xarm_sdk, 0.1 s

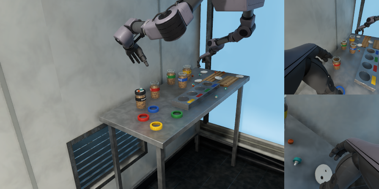R 442 -493 53, 2 1 -100, 100 0 2, 70, tips 15 4 124, 24 89 126, 5 89 126, -11 40 66, -27 38 59. L 351 331 321, -32 -38 -87, -77 64 0, 96, tips 15 12 123, 26 -105 124, 5 -106 125, -16 -106 122, -40 -102 103. Base. Camera -517 1300 687, 63 -67 -39, -75 -66 -7
right.set_servo_cartesian([442.2, -492.6, 52.6, 179.1, -0.3, 89.8])
right.set_gripper_position(617)
right.move_thumb(14.8, 4.3, 124.5)
right.move_index(24.3, 89.0, 125.7)
right.move_middle(5.0, 88.9, 125.5)
right.move_ring(-11.3, 40.1, 65.9)
right.move_little(-27.1, 37.9, 59.3)
left.set_servo_cartesian([351.0, 330.8, 320.9, 179.8, -29.9, -129.8])
left.set_gripper_position(850)
left.move_thumb(15.1, 12.0, 123.1)
left.move_index(25.9, -105.4, 124.4)
left.move_middle(5.0, -106.2, 125.3)
left.move_ring(-16.1, -106.3, 121.7)
left.move_little(-39.7, -102.0, 103.2)
base.move(0.0, 0.0, 0.0)

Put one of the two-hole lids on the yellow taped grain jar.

right.set_servo_cartesian([441.0, -497.6, 49.6, 179.1, -0.2, 89.8])
right.set_gripper_position(614)
right.move_thumb(14.9, 4.7, 124.5)
right.move_index(24.4, 89.2, 125.7)
right.move_middle(5.0, 89.0, 125.5)
right.move_ring(-11.3, 40.1, 66.6)
left.set_servo_cartesian([351.2, 330.6, 321.0, 179.8, -29.9, -129.8])
left.move_thumb(15.0, 11.9, 123.1)
base.move(0.0, 0.2, 0.0)
